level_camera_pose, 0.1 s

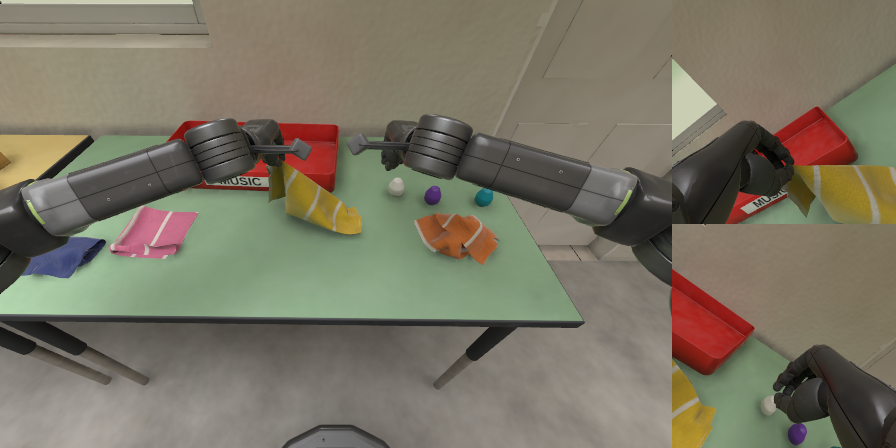R 111 338 487, -5 93 37, 3 -37 93, 0, tips 14 40 123, 22 54 126, 4 53 125, -13 54 122, -28 56 109. L -123 336 491, 6 91 41, -2 41 -91, 0, tips 16 -44 123, 22 -55 126, 4 -54 124, -13 -49 121, -28 -52 109. Base. Head 0 40. Camera 512, 0 74 68, 100 0 0
R528585372495593537503463593000t500500500i500500500m500500500r500500500l500500500 L469584373506591541498541409000t500500500i500500500m500500500r500500500l500500500 B500500500 E500500

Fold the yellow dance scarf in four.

R525587373493595532502469595011t500492501i499508500m500508501r500508500l500506500 Lt500492497i499507497m500501499
